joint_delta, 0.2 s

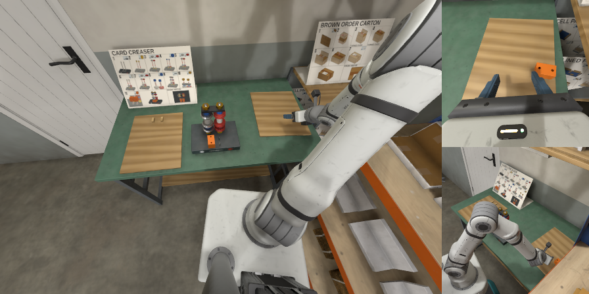R joints 31 24 126 93 33 46, 563 -163 89, 66 23 -71, 33 -95 0, 69. Torso joints 449. Base. Camera -8 156 646, 53 5 -85, 9 -100 0

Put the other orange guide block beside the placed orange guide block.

R498518500658482417500 B500500500
